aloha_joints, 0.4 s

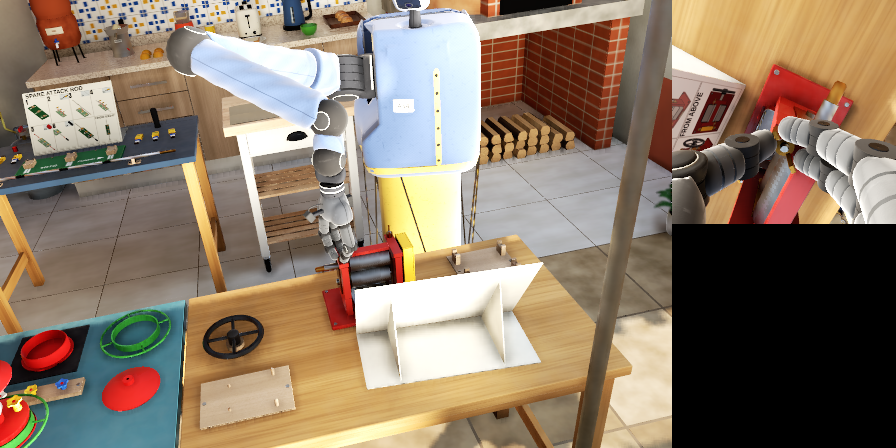R joints 123 41 -124 118 -69 16 -53, 682 -241 213, 1 0 -100, -82 -58 -1, 7, tips 0 -18 176, 15 5 174, -15 20 179. Torso joints 656. Base. Camera 1887 -82 1039, -85 -11 -52, -7 99 -11
[2.147, 0.723, -2.163, 2.053, -1.209, 0.277, -0.931, 0.05, 0.000, -0.018, 0.176, 0.015, 0.005, 0.174, -0.015, 0.020, 0.179, 0.656, 0.000, 0.000, 0.000]

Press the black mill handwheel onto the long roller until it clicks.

[2.153, 0.723, -2.158, 2.051, -1.215, 0.290, -0.932, 0.11, 0.000, -0.021, 0.176, 0.015, 0.017, 0.177, -0.015, 0.022, 0.179, 0.656, 0.000, 0.000, 0.000]
